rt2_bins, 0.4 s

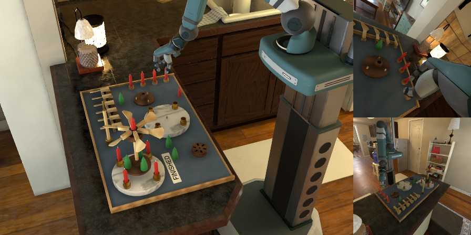R 408 -390 1022, 3 1 -100, 61 -79 1, 12, tips 15 28 124, 15 67 125, 6 43 75. Base. Camera 955 994 2008, -31 -70 -65, -91 41 -1

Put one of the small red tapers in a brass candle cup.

0 108 101 128 126 132 121 221 128 128 128 128 127 128 128 128 128 128 128 128
